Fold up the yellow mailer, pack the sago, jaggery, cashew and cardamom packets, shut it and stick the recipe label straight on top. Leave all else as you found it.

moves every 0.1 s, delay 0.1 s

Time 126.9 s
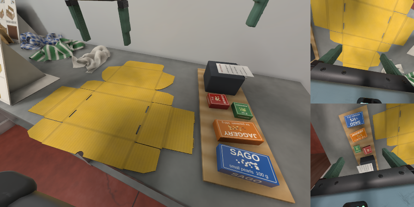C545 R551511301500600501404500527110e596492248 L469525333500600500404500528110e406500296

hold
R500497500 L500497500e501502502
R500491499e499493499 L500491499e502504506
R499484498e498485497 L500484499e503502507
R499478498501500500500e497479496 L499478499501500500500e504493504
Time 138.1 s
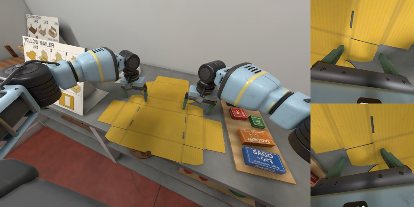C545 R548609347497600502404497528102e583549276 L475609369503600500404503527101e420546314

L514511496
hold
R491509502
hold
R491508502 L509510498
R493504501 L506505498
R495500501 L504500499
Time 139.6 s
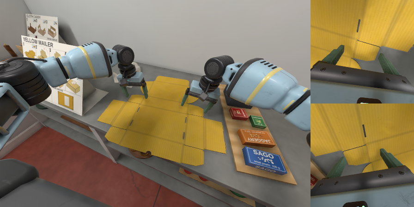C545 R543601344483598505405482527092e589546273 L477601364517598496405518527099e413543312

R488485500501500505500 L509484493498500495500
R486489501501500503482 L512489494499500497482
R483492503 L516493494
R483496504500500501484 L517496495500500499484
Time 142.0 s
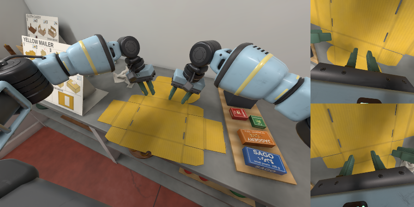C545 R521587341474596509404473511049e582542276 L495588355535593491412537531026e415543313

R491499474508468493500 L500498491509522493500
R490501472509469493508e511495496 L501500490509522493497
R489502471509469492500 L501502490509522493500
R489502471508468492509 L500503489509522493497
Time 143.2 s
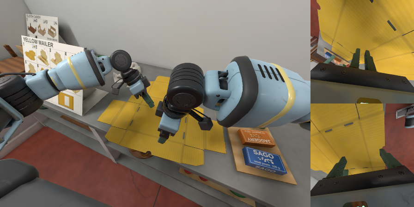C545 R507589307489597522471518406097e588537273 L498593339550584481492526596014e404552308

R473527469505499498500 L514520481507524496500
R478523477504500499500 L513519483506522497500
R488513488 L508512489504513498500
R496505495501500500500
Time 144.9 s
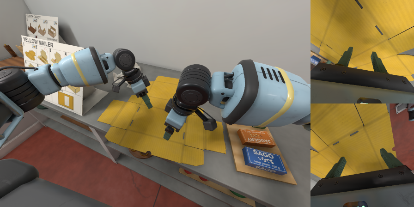C545 R517592314492598518445511417101e592539272 L493595346537592491472521594054e407548310

R523501518494532503500 L486499514496477508500
R523501519494531503500 L486499515497477508510
R523500519494531502500 L485499515497477509500
R523500519494532502500e501499499 L485499514496477509510
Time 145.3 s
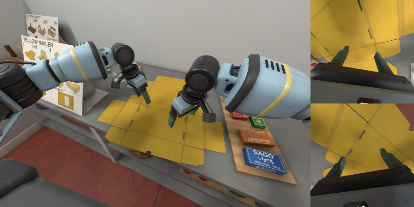C545 R525593321494599513416502446101e593540271 L488594352529596497443520580075e407545310

R522500519495532503500e500498500 L485499514496477508500
R522501519495531503500e500500500 L485499514497477508510
R521501518494531503500 L485500513497477509500
R519502517494530502500 L486501513497478508505e510492503
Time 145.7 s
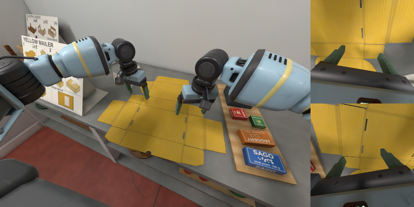C545 R536593330495600506400495498101e593540271 L480594359515599499414514550095e410542311

R520509520496522501500 L488506513497483506500
R522516525498514501500 L489511514498488505500
R520521526499507501500 L493519513499494503500
R516521522 L496521512500498501500
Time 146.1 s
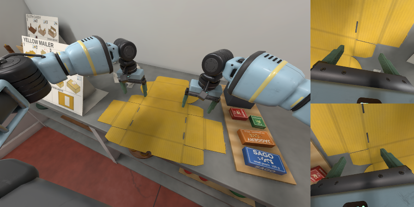C545 R545598340493600502404493527101e590543273 L475597365507600498404507528100e414541312

R508514513 L498514507
hold
hold
R500499500
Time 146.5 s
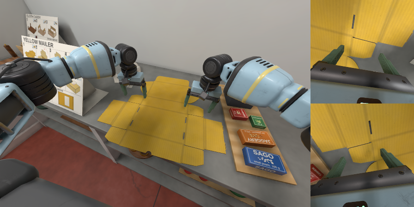C545 R548603344493600501404493528101e586546274 L475602367507600498404507528100e417544313

R500501501 L501502500
R499508500 L502508500
R498515500 L503515499500499500500
R498517500 L503516499
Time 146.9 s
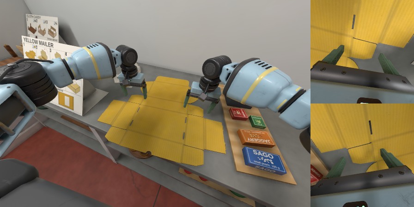C545 R548605344493600502404493528101e586547274 L475604367507600498404507528100e417545313

R498514501 L503514500
R496508501 L504508499
R494504502 L507504498
R490504503500499501500 L510504497
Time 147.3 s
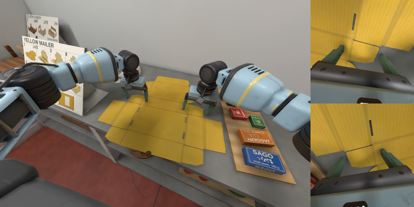C545 R547609345495600502404494528102e585549275 L476608367506600499404506527101e418547313

R488504503 L511504497
L508503498
R494503502
hold
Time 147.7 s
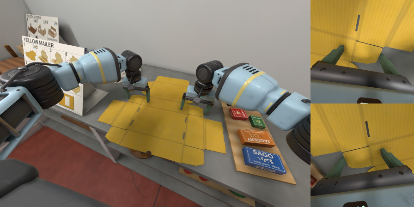C545 R545609345496600501404496527102e582549276 L478608367505600499404505527101e420547314

hold
R496502501 L504502499
R496500501 L503500499
R495497500501500503500 L503497498499501497500
R495494499502500504500e508495498 L503494497499501496500
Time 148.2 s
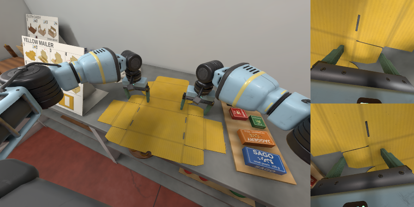C545 R545609345495600501404495528102e582549276 L478608366505600499404505527101e420547313

R494490498502500507500 L502489495498500494500
R493486496502499508500 L503486493498500492500
R491484495502499508500 L504484492498500491500e485494497
R489482495503500508490 L505483491498500492491
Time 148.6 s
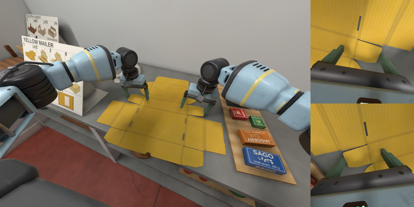C545 R544604344488599503405488527102e586548274 L478604364512599497405513527102e416547313

R487481496502500509500 L508481491498500492500
R483480497502499509479 L512481490497501491478
R479485499502499508500 L516486490497501492500
R473492500501499507480 L522493488497501494479
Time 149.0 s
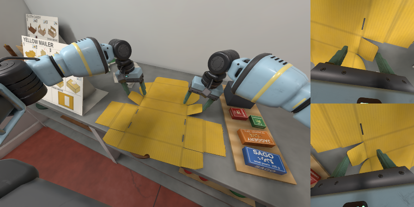C545 R542595343481598507406480527079e591545272 L478594363521598496406521527079e411543312

R472500502 L524499489
R470508503499500505482 L526508488497500496482
R471514503499500506500 L524515490496500496500
R474520503499500506489e489510504 L522520491496500496489
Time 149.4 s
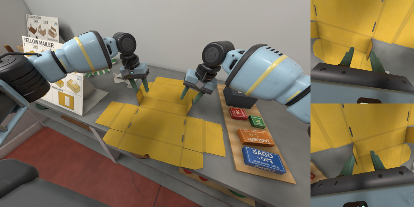C545 R535589345479597509406477526047e587543275 L485589361523597496407523527047e414541313

R477526503499500506500 L520526493496500495500
R480519506501501506500 L516529493496500495500
R482514505501500506500 L517517495498500494500
R485515503501500505500 L516515495499500495500
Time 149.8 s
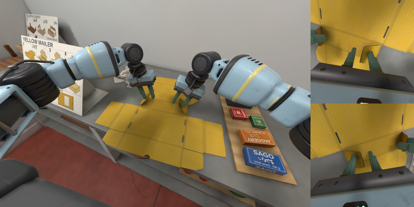C545 R524598346471595509408470526036e582547275 L495597356529595491408530526036e418546313

R489517503501500503500 L513517496
R492516503 L508516498500499498500
R496512502 L504512499
R498508500 L501507499e499499500
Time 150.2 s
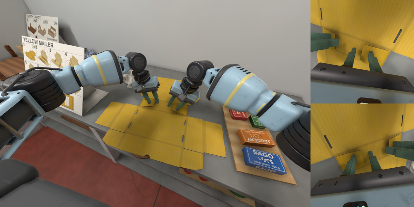C545 R520604347468594509409466526036e579552276 L499604355533594491410534525036e419551313

R500504500 L500504500e499497500
Le500501500
hold
hold
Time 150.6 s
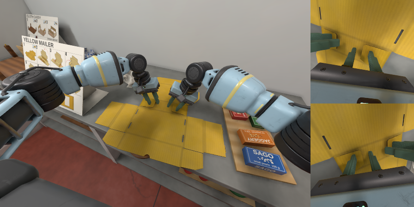C545 R520605347468594510409466526036e578552277 L500604355533594491410534525035e419550313

R504477497499500499500 L496484500499501500497
R506454493499499497505e509472499 L492466500499501499494
R503451485501493495500e510468499 L491456497501501498500
R498467478503486494511 L492463493502504497497
